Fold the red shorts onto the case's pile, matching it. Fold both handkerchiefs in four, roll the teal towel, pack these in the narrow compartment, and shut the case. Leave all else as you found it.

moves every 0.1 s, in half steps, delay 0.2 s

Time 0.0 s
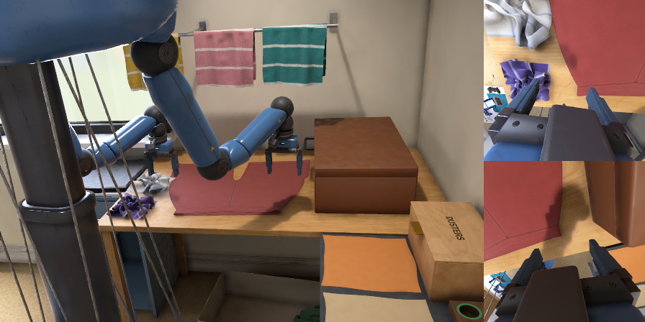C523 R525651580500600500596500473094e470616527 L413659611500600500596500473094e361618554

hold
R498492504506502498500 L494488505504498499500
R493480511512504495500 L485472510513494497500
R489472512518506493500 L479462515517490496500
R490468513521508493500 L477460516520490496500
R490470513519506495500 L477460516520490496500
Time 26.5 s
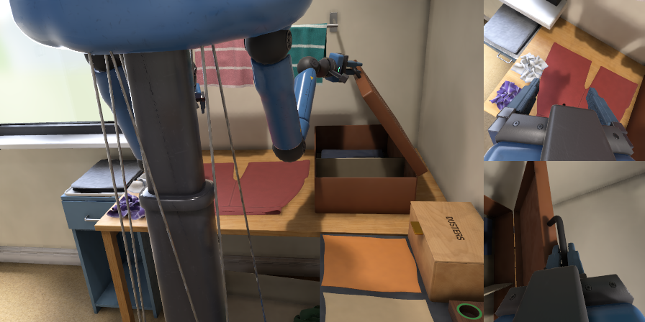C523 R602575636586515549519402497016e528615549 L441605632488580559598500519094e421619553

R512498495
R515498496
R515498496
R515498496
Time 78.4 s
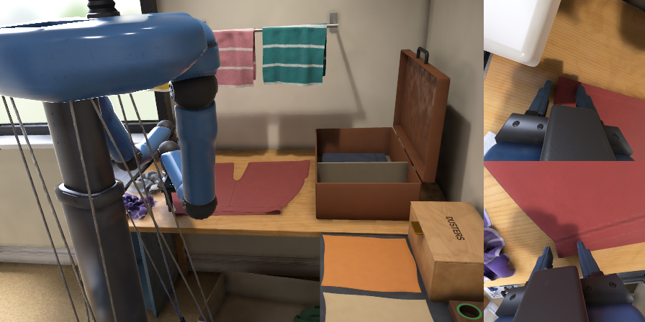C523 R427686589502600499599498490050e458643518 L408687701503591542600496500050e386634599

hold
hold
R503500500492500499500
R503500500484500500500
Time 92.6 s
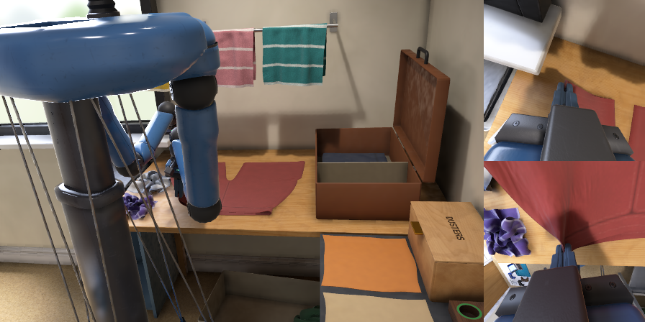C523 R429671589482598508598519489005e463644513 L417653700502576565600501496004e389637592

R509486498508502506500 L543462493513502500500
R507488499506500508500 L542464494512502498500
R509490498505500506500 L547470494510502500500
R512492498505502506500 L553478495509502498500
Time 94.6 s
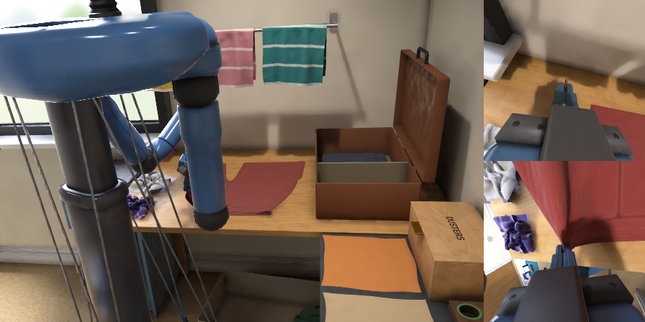C523 R441665588469593521594534490005e475645504 L452637695507561579600500491004e409635590

B526446499
B526446500
B525449501
B522454500
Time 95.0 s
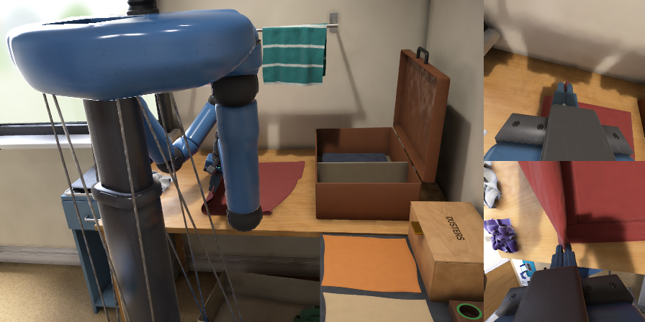C523 R468665585468592521593535489005e501645501 L480637692507561579600501491004e435635587

B518462500
B513473500
B507485500
hold
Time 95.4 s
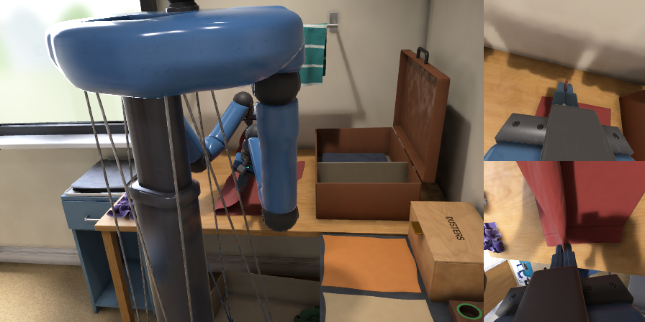C523 R489665582468592521593535490005e520645498 L501637690507561579600501491004e454635585

hold
hold
hold
hold
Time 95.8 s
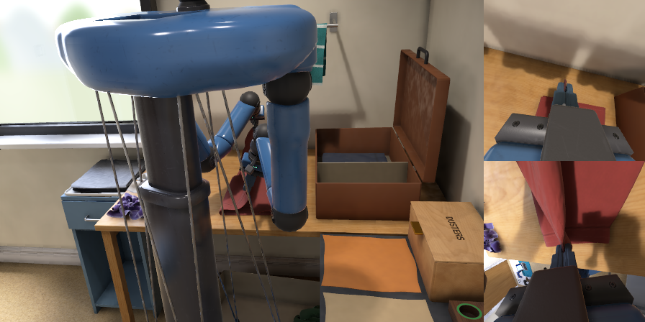C523 R490665582468593521593534490005e521645498 L502637689507561579600500491004e455635585

hold
hold
hold
hold
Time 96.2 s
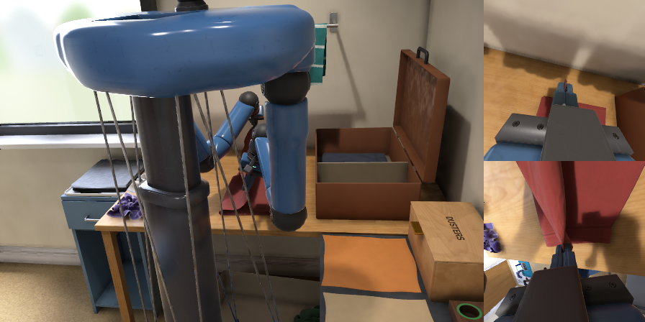C523 R491665582468592521593535490005e521645498 L503637689507561579600501491004e455635585

hold
hold
hold
hold
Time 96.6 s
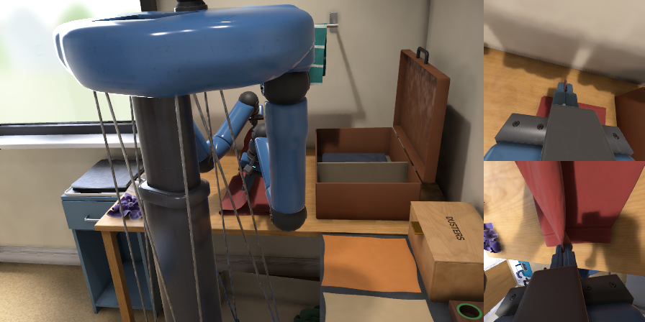C523 R491665582468592521593534490005e521645498 L502637689507561579600500491004e455635585

hold
hold
hold
hold
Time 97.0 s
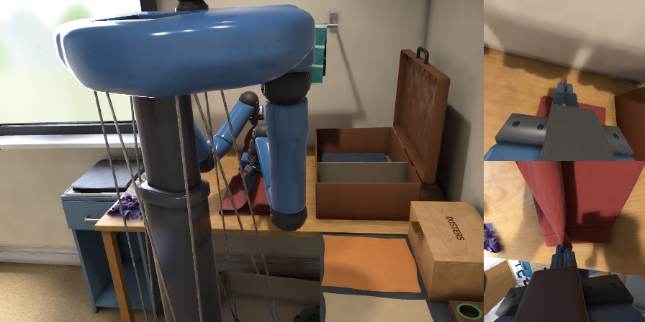C523 R491665582468592521593534490005e521645498 L503637689507561579600500491004e455635585

hold
R507508499499500506500 L523516496496502501500
R513516500499500511500 L546534493490504503500
R517520499499500514500 L556542492488506505500
R517520499499498514500 L557542494490506503500
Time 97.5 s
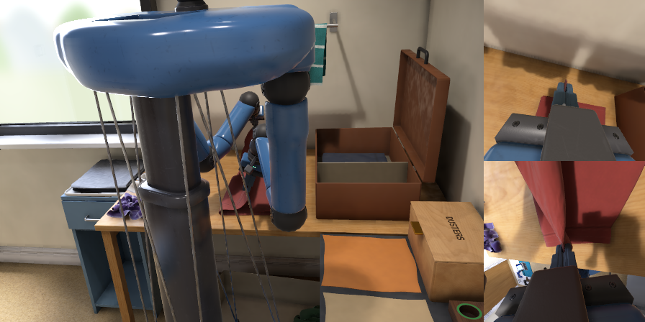C523 R492667582466592521592537489005e521645497 L506640689507563577599501490004e458634586

R514518498499498514500 L556540492490506503500
R514518498499500514500 L552540493490506503500
R514518498499500514500 L549542493488506502500
R512518498500500513500 L548542492488504502500
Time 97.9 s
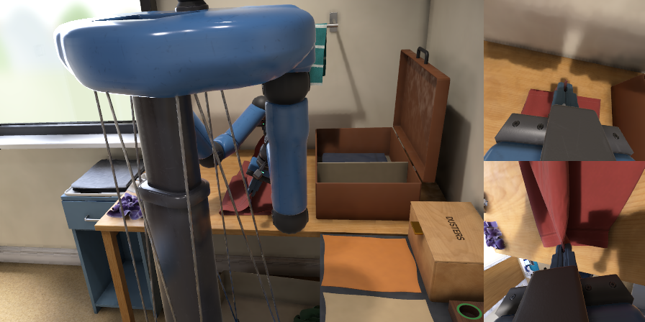C523 R495671582456588519588546490005e522645495 L518649688508570571599503486004e463630589

R512518498499498511500 L545544494488504502500
R510518500499498511500 L540546495488504502500
R508516501499498511500 L536546496488504502500
R507518499498498510500 L533548493490504500500
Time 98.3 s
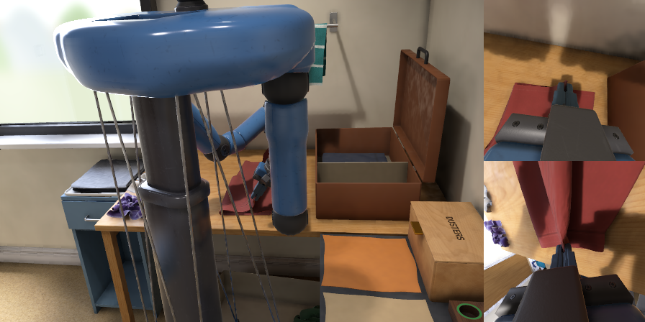C523 R498675582448583518583555490005e522645494 L528659687509576565598503483004e469626592

R507518499499498508500 L532548494490504500500
R507516499499498508500 L532548494489504499500
R509516498498498510500 L532548494489502499500
R506518498498498510500 L530550496488502502500
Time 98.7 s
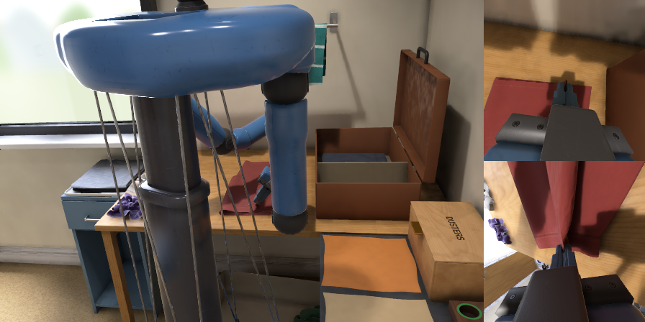C523 R500679582441579516579560490005e522645494 L536670686510581558598502480004e474620596

R507518499499498508500 L532548497488504502500
R507516499499498508500 L529544497490504500500
R504508499499498506500 L517528496494502499500
R500502500
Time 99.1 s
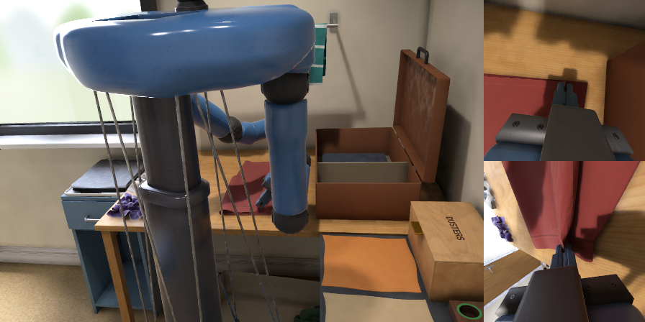C523 R502683582436575514575566491005e522645496 L543681685511586551598501478004e482609602

L500500497499500498500
hold
hold
hold
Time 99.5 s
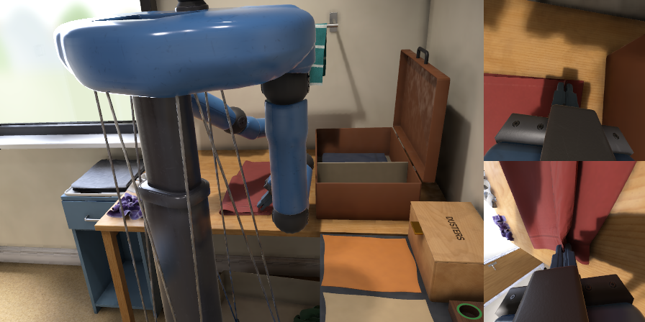C523 R502684582434574514574567491005e522645496 L545683684511587549597500478004e483607603

hold
hold
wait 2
R500498500500500500515 L500502500500500500516
R500496500500500500530 L500504500500500500531
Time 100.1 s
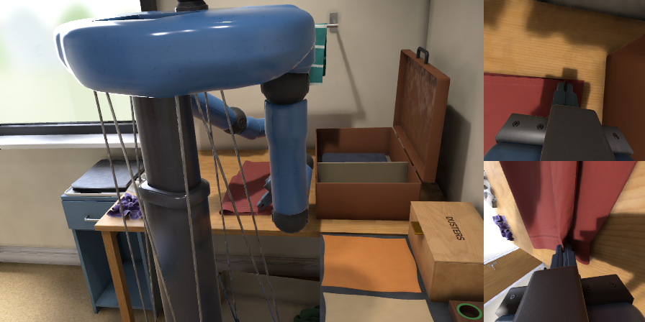C523 R502684582435574514574567491005e522645496 L544683684511587549597500478004e483607603

R500492500 L500504500
R500490500 L500504500
hold
hold
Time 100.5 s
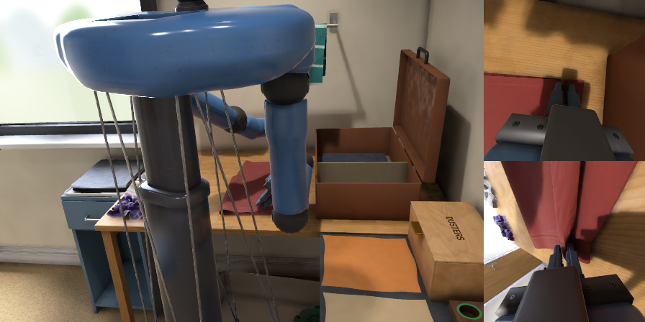C523 R502682582435574514574567491033e522645496 L545684685511587549598500478034e484606603

hold
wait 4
R499500498499500498500 L500500500499500498500
R500506500494498487500 L506498498495500491500
R500512500492496475500 L510496497492502481500
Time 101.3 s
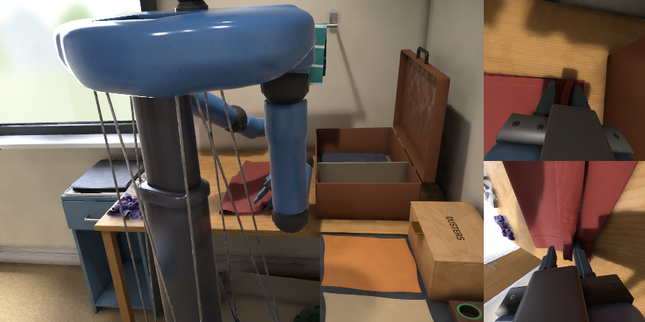C523 R502683582435574514574567491035e522645496 L545684685511587549597500478035e484606604

R503512500490496469500 L513496497491502476500
R502512499490496469500 L513496497491500476500
R503508500493498472500 L516496497492500481500
R507504499495500475500 L513498497494500487500
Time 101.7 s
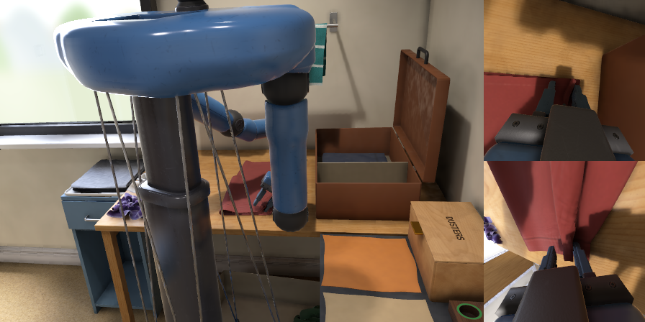C523 R502685582449586507585551489034e522645499 L547684684524587544596485477035e479611603

R510504500495500475500 L514498498497500490500
R507502499496500477500 L513500497498500491500
R506498501498500476500 L513498497498500491500
R506498501498500476500 L513498497498500491500
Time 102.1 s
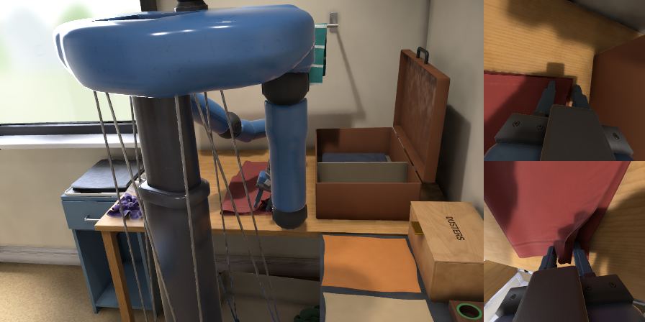C523 R503686582467594503594533488034e522644501 L550683683533585540594474478035e479611603

R507498499498500478500 L512498498499500493500
R512498498497500484500 L509498498499502493500
R513498500498500488500 L509498498
R514500498498500491500 L507500499499500496500
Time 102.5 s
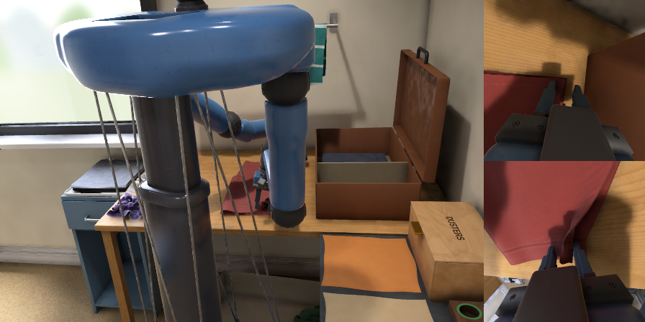C523 R505686582483599502598517488034e521644503 L553683683538584539592469479035e478611604

R513500497498500491500 L509498498499500496500
R513500497498500491500 L506498498499500496500
R512500498500500490500 L506498498499500496500
R512500498500500490500 L504500499499500496500
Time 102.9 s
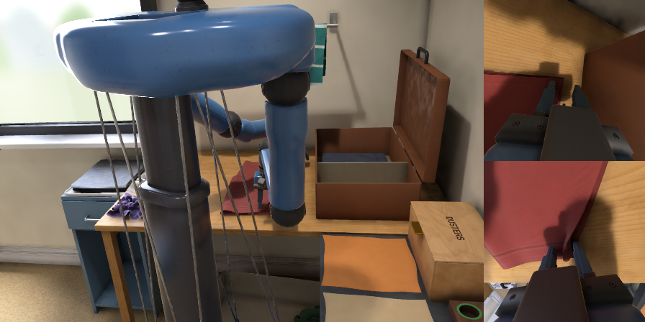C523 R508685582490600501599510487035e521644504 L554683683541583539591465478035e479611604

R514498498498500491500 L507498499499500496500
R514498498498500491500 L507498499499500496500
R514500498500500490500 L506498498499500496500
R513500497500500490500 L506498498499500496500
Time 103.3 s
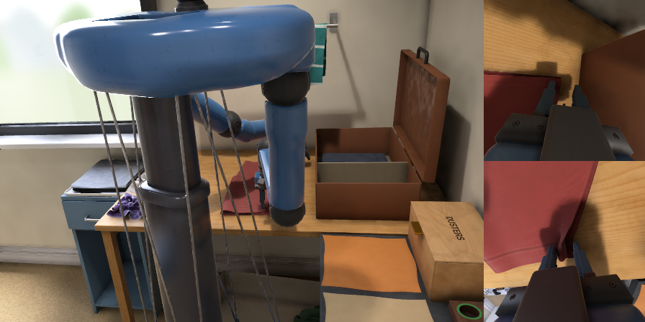C523 R511685581497600500599503487035e521644504 L556683683544582538590462479035e479610604

R513498497498500491500 L507498499499500496500
R514498498498500491500 L506498501499500496500
R513500500500500490500 L503494497
R513500500500500490500 L500492497
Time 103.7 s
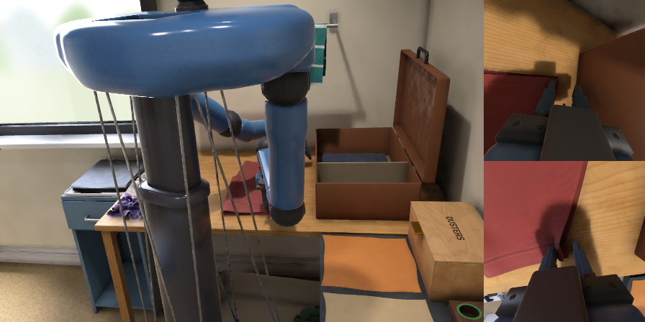C523 R514685581504600499599495487035e521644504 L557683682546580537589459479035e479610605

R513498497498500491500 L499490496
R513498497498500491500 L499490496
R514498498500500490500 L499492496
R514498498500500490500 L500490497
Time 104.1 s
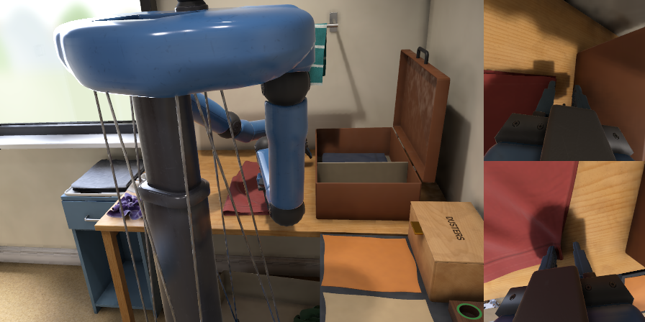C523 R517685581511599498599488487035e520644505 L557681682547580537588458479035e478612603

R510496500 L500490497
R504492499 L499490498
R504488499 L499492498
R504488499 L499492496
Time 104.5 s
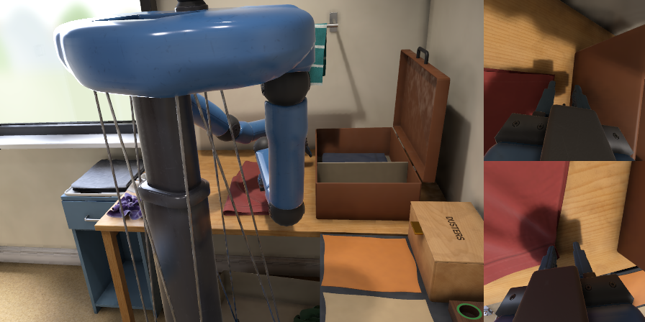C523 R519685580517599497598483488035e520644505 L557679681547580537588458479035e477614602

R504490499 L500490497
R502490499 L500490497
R502488499 L500492497
L499494498
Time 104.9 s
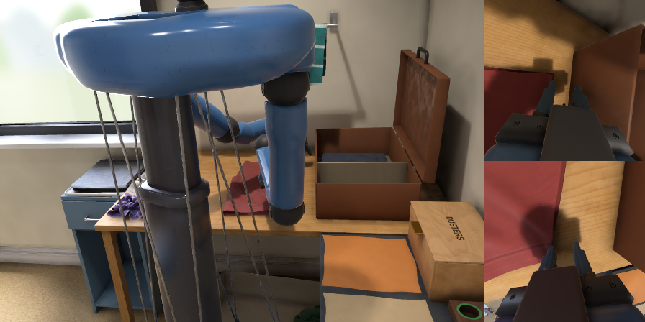C523 R520682580517599497598483487035e520644505 L557677681547580537588458479035e476615601

R502496499
hold
R500500500
hold
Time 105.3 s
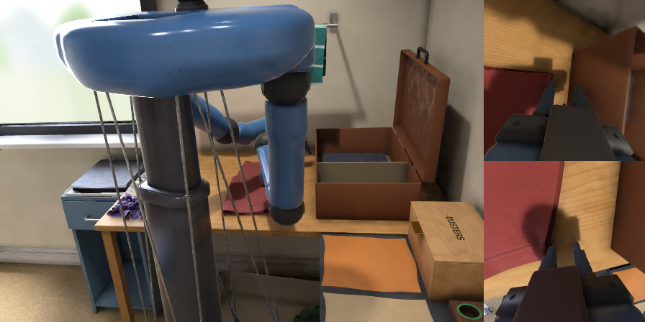C523 R521681580517599497598483488035e520644505 L557676680547580537588458479035e476616601

R500494500 L500494500
R500480500e500482500 L500480500e499484498
R500464500e500464500 L499464498e499466498
R500452500e500456500 L500452497e499458498
R499450498e498458501 L500450497e499460498
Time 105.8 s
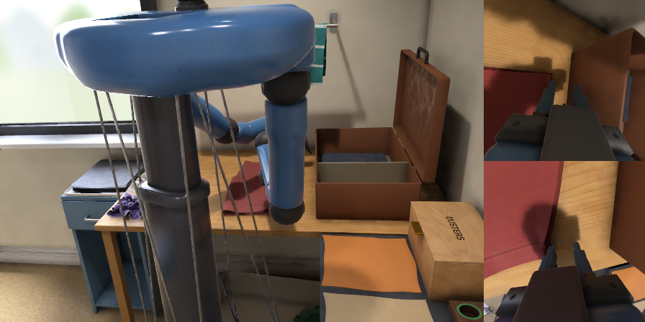C523 R521678580517599497598483488035e520640505 L557673681547580537588458479035e476612601

R499454498e500460500 L500452500e500460500
R500462500e500460500 L500460500e500460500
R500466500e500460497 L500466500e500458500
R500476500e500464497 L500478500e501460502
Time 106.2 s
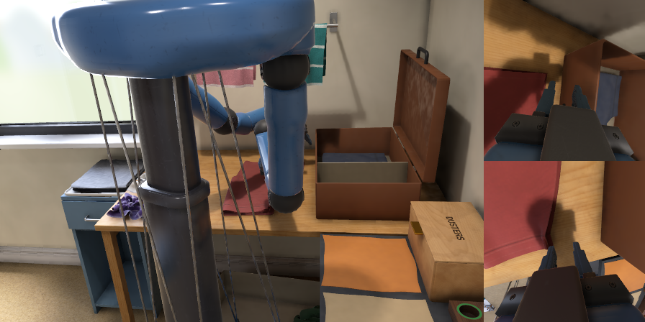C523 R521667580517599497598483487035e520631506 L557662680547580537588458479035e476603600

hold
hold
hold
hold
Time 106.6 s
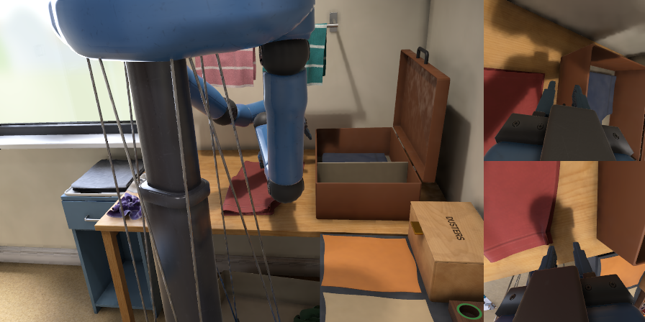C523 R521663580517599497598483488035e520627505 L557659680547580537588458479035e476598601

hold
B500500503
B500500513
B500500529
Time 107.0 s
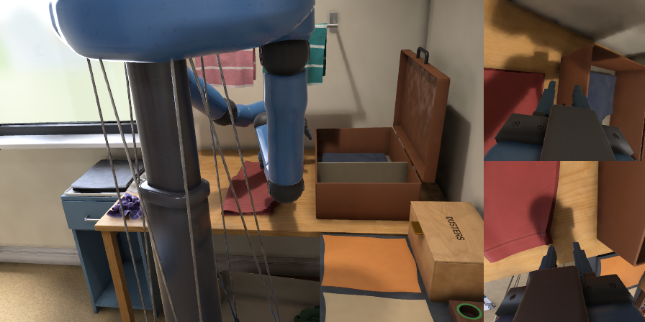C523 R521663580517599497598483488035e520627505 L557659680547580537588458479035e476598601

B500500545
B500500557
B500500564
B500500565
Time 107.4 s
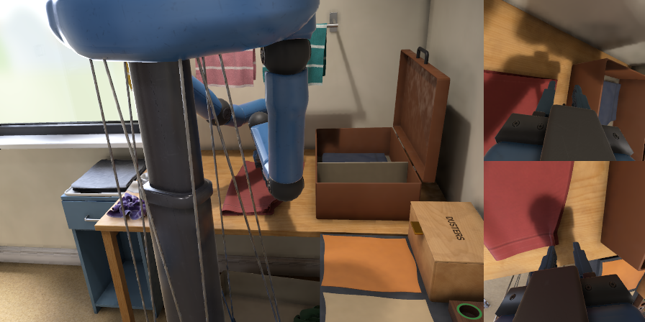C523 R513663585517599499599483498035e520627512 L539659689542580542590458488035e464598601

B500500562
B500500554
L502498499 B500500543
B500500527
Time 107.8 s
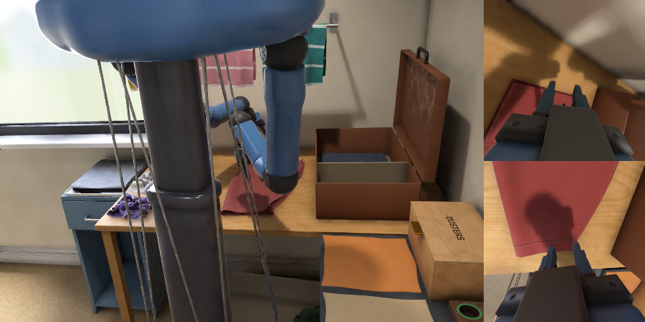C523 R496663593517599502597483517035e518627522 L501659700534580549591458506035e446598599

hold
hold
hold
hold
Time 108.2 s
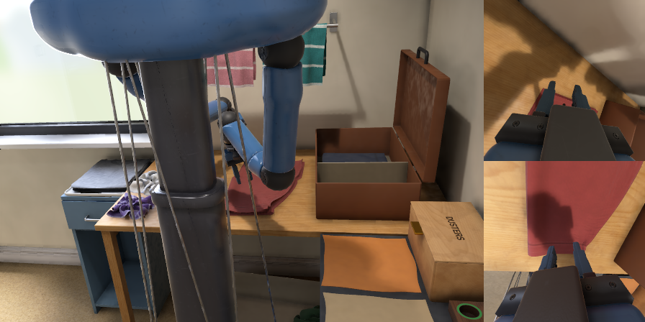C523 R490663595517599504596483523035e517627525 L488659702531580551590458512035e441598598

hold
hold
R509500495498494501500 L492500478500510503500
R519502492498486504503 L486502455498522504503
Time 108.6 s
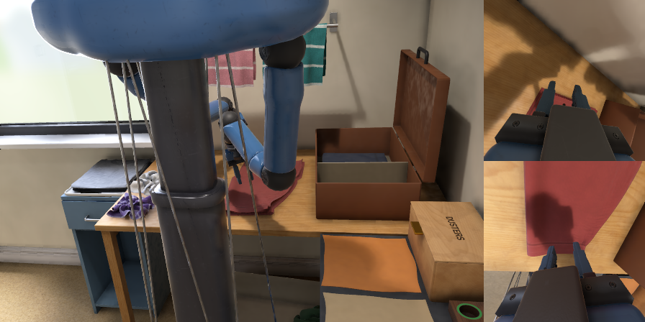C523 R491663595517599504596483523035e517627525 L489659702530580551590458512035e442598598

R524504491499484506500 L485502445497526505500
R524504491499484506504 L485500445498526507500
R522504492497484505500 L484502446498524507500
R522502492497486505500 L483504449497524505500
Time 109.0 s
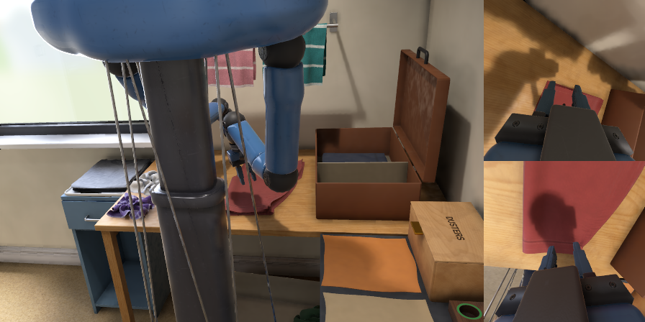C523 R495664594513599504594486532036e520627521 L486659692535582545592462498038e437607590

R522502492498486504500 L483502449497526505500
R522504492498484504503 L484502446497526505500
R522504492498484504500 L484502446497524505503
R521502491498484504500 L483502449498524507500
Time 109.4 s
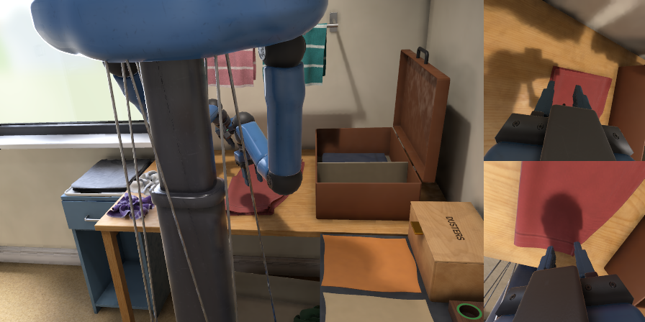C523 R500665592509600503590491543042e521627517 L483659680539585536592466481038e433613583

R522502489497484505500 L483502449498526507500
R524504491497486505500 L482504447497526505504
R522504492498486504500 L482504447497524505500
R522504492498484504503 L485502447497524505500
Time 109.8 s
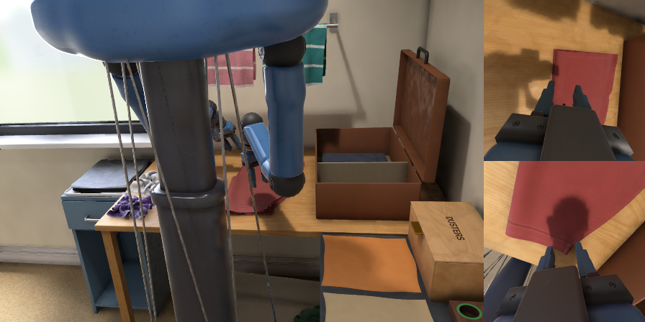C523 R505666590504600502584495554042e523627514 L479660669541587527588470464042e430617576

R521504491498484504500 L484502446498526507500
R519504492498484504504 L484504446498526507503
R511502494499484506500 L485504447498524504500
R502502496502484506505 L487504446499524506500
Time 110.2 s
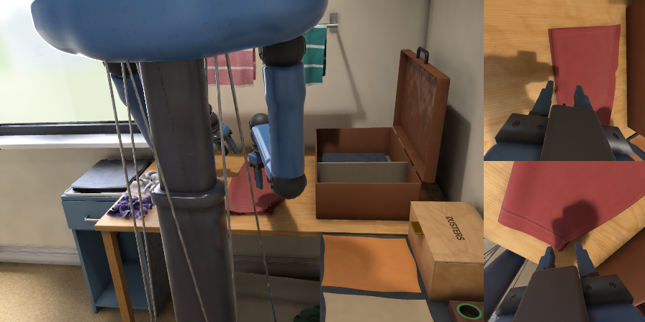C523 R509667588501600501577499564042e523627511 L475661657541589518581473448045e427620570

R497504497504486505500 L490506444501526507500
R496504495504484505500 L494506445502528506500
R496504493504484505500 L497508446504528505500
R496504495502484506500 L500510443504526505500
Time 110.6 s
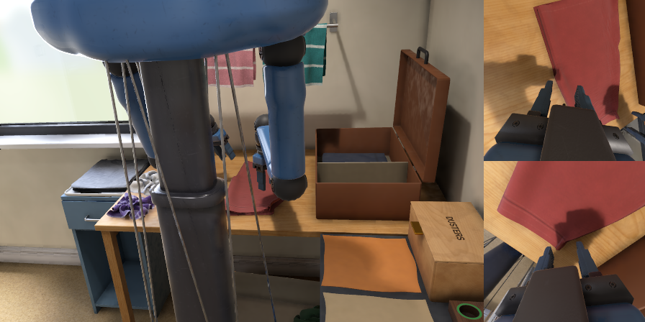C523 R510668587496600502569501573047e523627509 L473662645540591510571476434045e425623563

R496504495502484506500 L500510443504526505500
R496504495504484505500 L500508443505528503503
R498504494504484505500 L500508443507528505500
R498502494502484506503 L500510443505528506500
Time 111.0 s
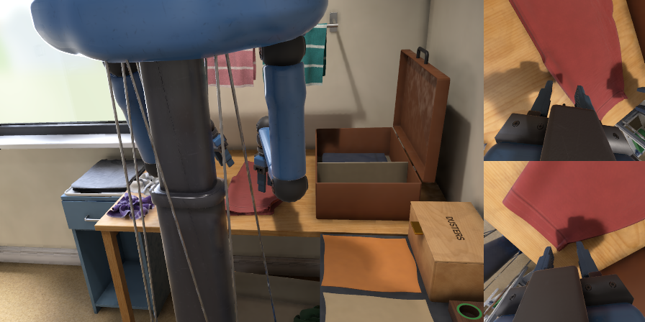C523 R509668586492600504559502581047e523627506 L473664632539592506556481420045e423625554

R496502495502484506500 L501510445504526505500
R497504497504484505500 L501510445505526503500
R496504495504484505500 L498508444507528505500
R496504495502484506500 L498508444507528505500
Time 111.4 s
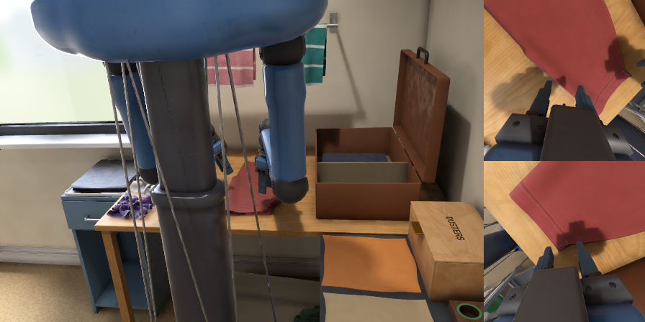C523 R508669585487599504548502588047e523627504 L473666620536593502539487409048e421627546

R496504495502484506500 L500510443504526505500
R496502495504484505500 L500510443504526505503
R498502494504484505500 L498510444505528503500
R498504494502484506500 L499510446507528505500
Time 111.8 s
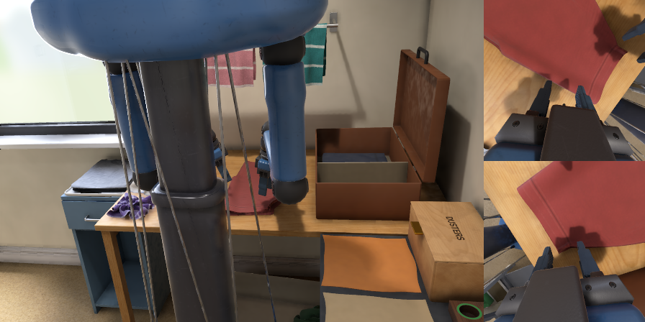C523 R507670584483598505537502593050e523626502 L473668607532595499519492402048e417627537

R496504495502484506500 L501510445507528505500
R496504495504484505503 L500508443505528503500
R496504495504484505500 L498508444504526505500
R498504494502486506500 L499508449504524505500
